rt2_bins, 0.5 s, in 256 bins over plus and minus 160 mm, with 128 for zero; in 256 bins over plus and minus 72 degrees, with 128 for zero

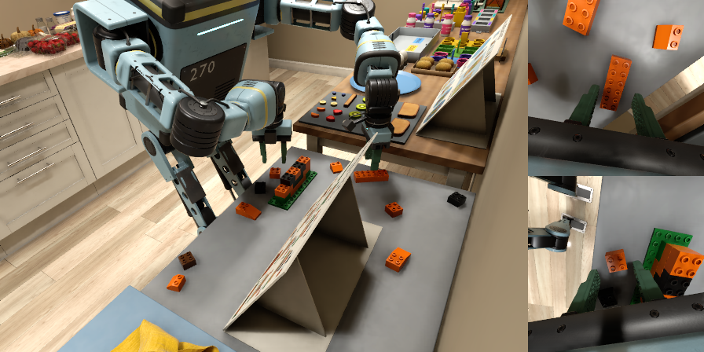R 311 -1 63, 0 0 -100, 85 52 0, 48. L 557 143 64, -1 0 -100, -67 74 1, 48. Base. Camera 905 -692 652, -55 60 -58, 77 64 -8

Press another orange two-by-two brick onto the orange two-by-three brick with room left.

0 128 128 123 128 128 128 144 130 129 126 128 128 128 145 128 128 128
